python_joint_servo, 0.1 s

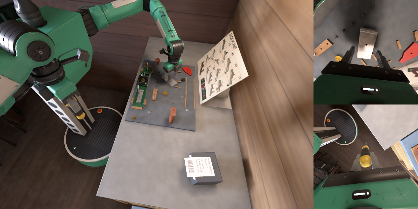R joints 116 60 -77 127 -56 109 5, 375 -256 335, 0 1 -100, 94 -35 -1, 28. L joints 105 48 -118 102 97 -73 16, 588 279 58, -1 0 -100, 56 83 0, 68. Torso joints 612. Base. Camera 694 -435 716, -15 57 -81, 95 31 4
right.servo_j([2.033, 1.047, -1.344, 2.214, -0.976, 1.894, 0.084])
right.gripper.move(0.028)
left.servo_j([1.841, 0.840, -2.054, 1.773, 1.699, -1.267, 0.275])
left.gripper.move(0.068)
torso.move(0.612)
base.move(0.000, 0.000, 0.000)

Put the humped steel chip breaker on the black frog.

right.gripper.move(0.000)
left.servo_j([1.837, 0.839, -2.055, 1.772, 1.696, -1.264, 0.276])
